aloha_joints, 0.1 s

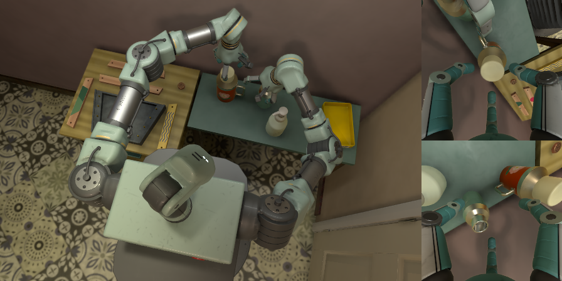R joints 49 29 -39 99 97 -120 53, 561 -157 174, 23 26 -94, 79 50 34, 107, tips 0 -61 147, 53 31 147, -53 31 146. L joints 87 2 -88 59 -129 109 -161, 586 -21 216, 0 0 -100, -100 5 0, 70, tips 0 43 146, 37 -22 147, -37 -22 147. Torso joints 350. Base. Camera -32 -98 1238, 30 8 -95, 20 -98 -1
[1.511, 0.029, -1.539, 1.029, -2.253, 1.904, -2.809, 0.50, 0.000, 0.043, 0.146, 0.037, -0.022, 0.147, -0.037, -0.022, 0.147, 0.854, 0.510, -0.679, 1.734, 1.699, -2.102, 0.921, 0.75, 0.000, -0.061, 0.147, 0.053, 0.031, 0.147, -0.053, 0.031, 0.146, 0.350, 0.000, 0.000, 0.000]

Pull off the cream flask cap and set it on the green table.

[1.511, 0.029, -1.539, 1.030, -2.253, 1.903, -2.808, 0.50, 0.000, 0.043, 0.146, 0.038, -0.022, 0.147, -0.038, -0.022, 0.147, 0.675, 0.498, -0.556, 1.868, 1.516, -1.914, 0.731, 0.75, 0.000, -0.062, 0.147, 0.053, 0.031, 0.147, -0.053, 0.031, 0.146, 0.350, 0.000, 0.000, 0.000]
